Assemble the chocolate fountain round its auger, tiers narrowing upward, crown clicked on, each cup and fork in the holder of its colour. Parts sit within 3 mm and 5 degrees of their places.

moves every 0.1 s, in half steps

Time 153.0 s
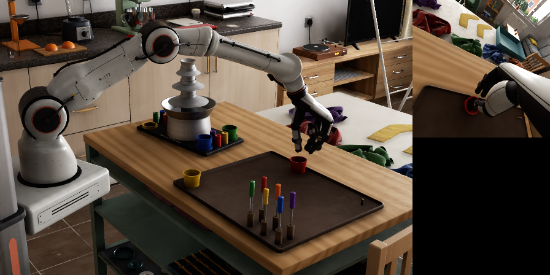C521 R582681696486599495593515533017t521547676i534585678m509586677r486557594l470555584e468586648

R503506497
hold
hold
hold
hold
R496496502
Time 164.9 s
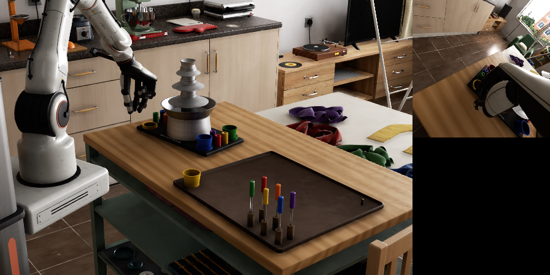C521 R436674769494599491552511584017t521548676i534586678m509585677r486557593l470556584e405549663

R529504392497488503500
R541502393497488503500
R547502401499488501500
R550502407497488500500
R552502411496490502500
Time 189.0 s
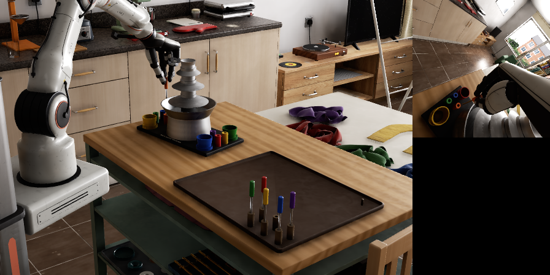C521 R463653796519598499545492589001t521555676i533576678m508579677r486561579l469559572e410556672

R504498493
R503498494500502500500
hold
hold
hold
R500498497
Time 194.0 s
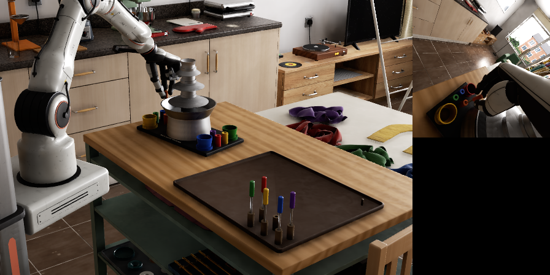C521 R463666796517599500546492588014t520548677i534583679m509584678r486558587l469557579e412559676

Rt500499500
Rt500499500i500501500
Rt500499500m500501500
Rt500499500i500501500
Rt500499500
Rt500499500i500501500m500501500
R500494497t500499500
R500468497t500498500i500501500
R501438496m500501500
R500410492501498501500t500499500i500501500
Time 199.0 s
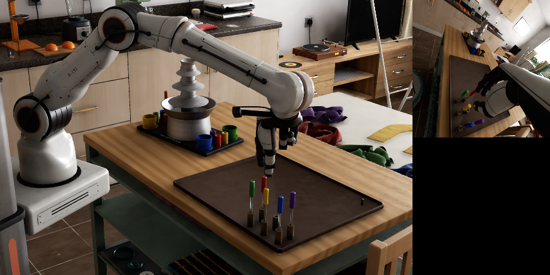C521 R541652594500600509498491600024t520545677i534590679m509590678r486558587l469557579e453564596

R548518413499496501500
R534530436497496500500
R519536460
R508524483497498500500
hold
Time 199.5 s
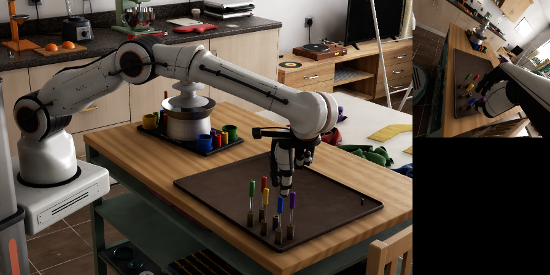C521 R548659581499600509495491599024t520545677i534590679m509590678r486558587l469557579e463581587

R499500501
hold
hold
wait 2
R496500504
hold
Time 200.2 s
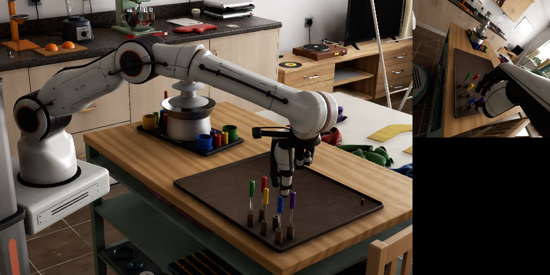C521 R548659581499600508495492600024t520545677i534590679m509590678r486558587l469557579e463581587

hold
hold
R499510501t501501500i500497499r500499507l501498506
R499522501m500497500r500500503l500500503
R499534501r500500503l500500502
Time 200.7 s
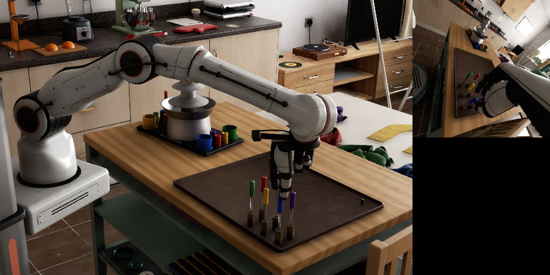C521 R548662582499600508495492600022t521545677i534588678m509590678r486557592l470556583e463581587

R499538501499502499500r500500502l500500502
R499530501l501499502
R497518500
R497508500
hold
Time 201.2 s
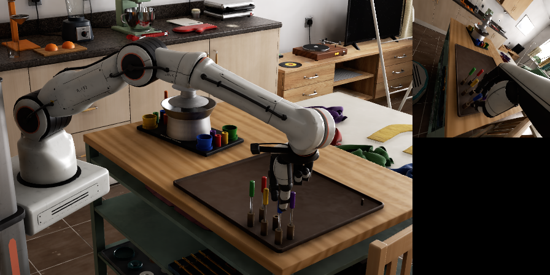C521 R548669581499600508496492600020t521546677i534587678m509587678r486557594l470555584e464583587

hold
hold
Rt500506500i500496500m500495500
R499496501
Rt500506500i500496500m500495500
Rt500505500i500495500m500495500
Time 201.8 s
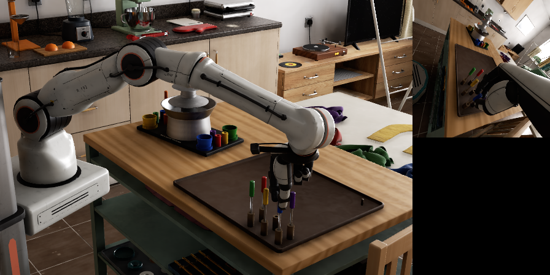C521 R548669581500600508496492600010t521551677i534583678m509582678r486557594l470555584e464583587

Rt500505500m500495500
Rt500505500i500495500m500495500
Rt500500499i500499500m500498500
Rt501504498i499498499m500499499r500500499
Rt501508497i499497498m500498498r500501496l500501497
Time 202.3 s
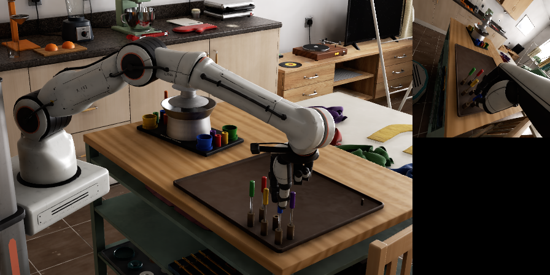C521 R548668582500600508496492600004t521554677i534580678m509578678r486557594l470555584e464583587

R499496501t501512497i499496498m500497498r500500496l501500496
R499478501t501510497r500500496l501501496
R499454501i499495498r499500496l501501496
R499424501i499494498r499500496
R497400503r500501496l500501497
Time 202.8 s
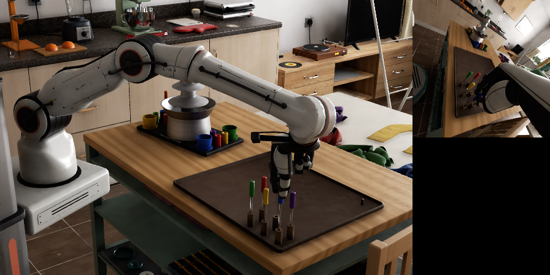C521 R548659582500600508496492600001t521557676i534580678m509577677r486557587l470557578e463580588

R494390506r500501496l500501497
R490392513500502500500
R481398532r500501496l500501497
R473408552501504501500
R463426570l500501497
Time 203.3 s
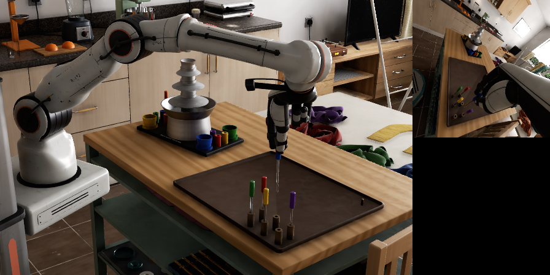C521 R545632588501600508498492600001t521557676i534580678m509577677r486559581l469559574e456569592

R454444583t501507498r499502498
R448464592499502501500
R448476594499504501500
R447486596501504501500
R446494597503504500500
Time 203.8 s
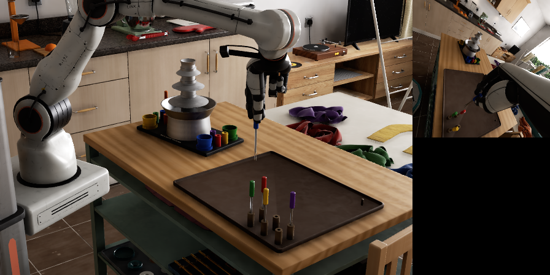C521 R532622612501600507501493600001t521556676i534580678m509577677r486560580l469559572e439551606

R444500599503504500500
R444500596
R445500595501502501500
R446500597501504501500
R446500600
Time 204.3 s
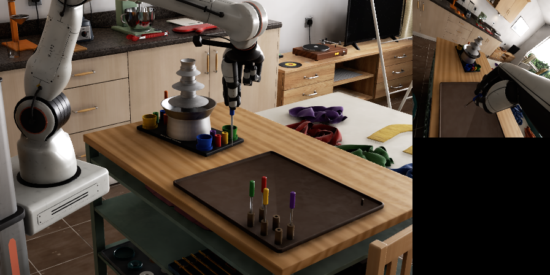C521 R518623639500600507504493600001t521556676i534580678m509577677r486560580l469559572e421541616

R444498599503504500500
R447498596501504499500
R448500594501504499500
R447500596503504500500
R447500596503504500500
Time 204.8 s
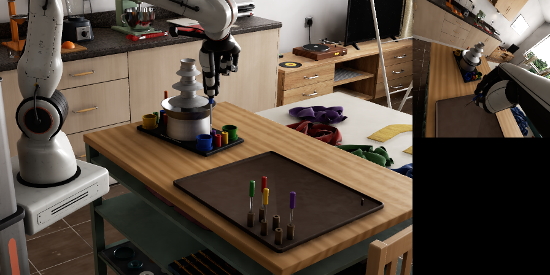C521 R504623666501600507508493599001t521556676i534580678m509577677r486560580l469559572e406538621

R446500597503504500500
R447500596
R446500597503504500500
R447500596501504499500
R448498597501504499500
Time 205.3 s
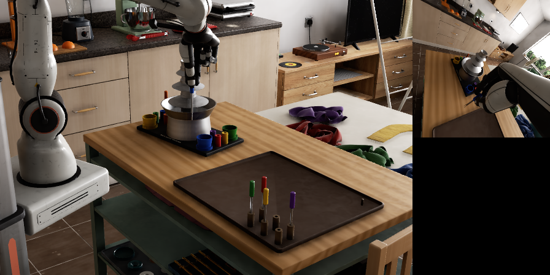C521 R489624692501600506511494599001t521556676i534580678m509577677r486560580l469559572e396537621

R448500597503504500500
R450500596504504498500
R448498597504504498500
R450498596
R451500597503504500500
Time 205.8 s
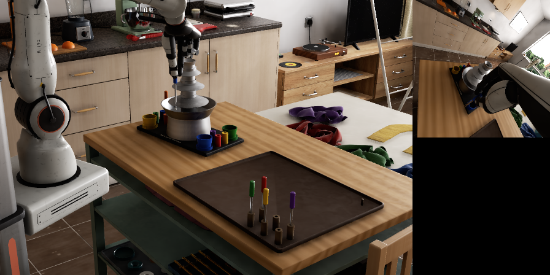C521 R475624719501600506515494599001t521556676i534580678m509577677r486560580l469559572e395537621

R454500600
R456500601504504498500
R457500603504504498500
R458500604
R463500603503502500500
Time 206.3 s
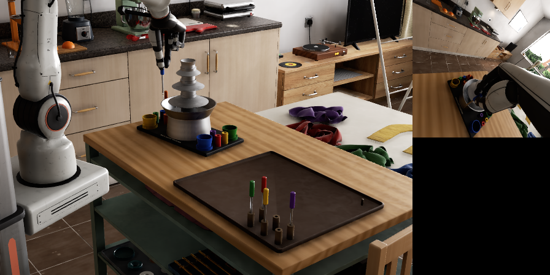C521 R463624747501600506518494598001t521556676i534580678m509577677r486560580l469559572e401538629

R465500603503504500500
R471498605504504498500
R475498607504504498500
R484500606
R491502611503504500500
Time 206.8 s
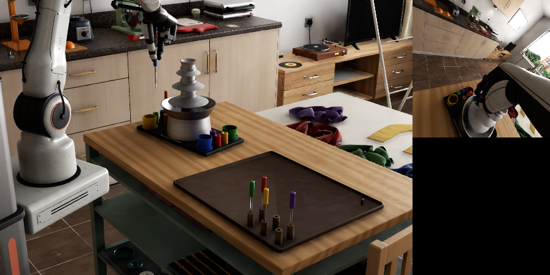C521 R456624775502600506521494598001t521556676i534580678m509577677r486560580l469559572e407542647

R502506610
R511514604504502498500
R516538593504504498500
R516566576
R512590551504502498500
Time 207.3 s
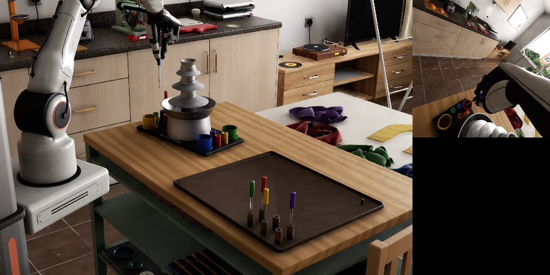C521 R458633802501600506524494597001t521556676i534580678m509577677r486560580l469559572e414555670

R509600531504504498500
R506588511i498493498r500501499
R504564504
R504534498
hold
